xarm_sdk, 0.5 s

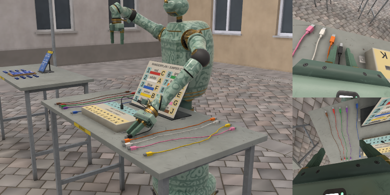R 417 -187 1234, 0 0 -100, -35 94 0, 110. L 517 576 875, 79 28 -55, 33 -94 -1, 27. Base. Camera 850 1951 1395, -28 -93 -24, -96 29 -1
right.set_servo_cartesian([417.3, -187.0, 1233.5, 180.0, 0.3, -159.7])
right.set_gripper_position(850)
left.set_servo_cartesian([517.1, 576.4, 874.8, -179.1, -56.5, 18.6])
left.set_gripper_position(208)
base.move(0.0, 0.0, 0.0)

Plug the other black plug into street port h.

right.set_servo_cartesian([417.6, -187.0, 1233.4, 180.0, 0.3, -159.7])
left.set_servo_cartesian([517.0, 575.9, 863.3, -178.4, -56.8, 18.0])
left.set_gripper_position(44)
base.move(0.1, -0.1, 0.0)
